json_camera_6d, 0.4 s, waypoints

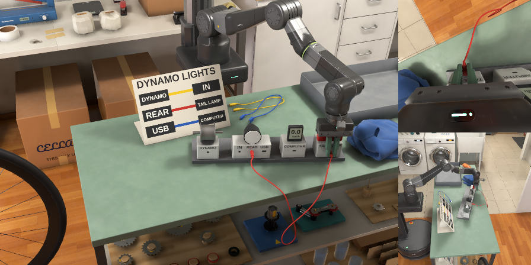R 445 68 1582, 1 89 46, -100 1 1, 11. Base. Camera 1041, -1 -81 -59
{"arm": {"position": [0.445, 0.068, 1.582], "rotation": [0.000, 0.460, -0.888, -1.000, 0.011, 0.005], "gripper": 0.011}, "base": [0.000, 0.000, 0.000]}

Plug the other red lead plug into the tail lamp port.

{"arm": {"position": [0.445, 0.062, 1.590], "rotation": [0.000, 0.474, -0.881, -1.000, 0.007, 0.004], "gripper": 0.000}, "base": [0.000, 0.000, 0.000]}
